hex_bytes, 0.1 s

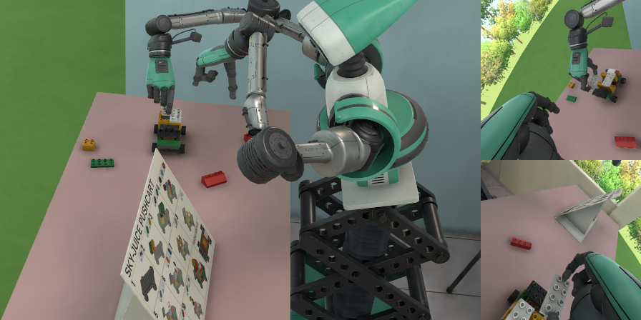R -112 1099 1832, 3 100 1, 15 1 -99, 35, tips 15 12 114, 16 80 114, 7 45 63, -11 43 57, -22 42 51. L 11 925 1650, -1 100 -1, 88 0 -47, 61, tips 15 5 124, 15 -98 125, 6 -44 74, -10 -40 66, -22 -39 59. Base. Camera 1251, 5 57 82, 100 -8 0

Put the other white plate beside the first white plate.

7F177784D80380A84ACA58008008008008008008008008008008008008008008008008008008008008005D3800800800800800800800800800800800800800800800800800800
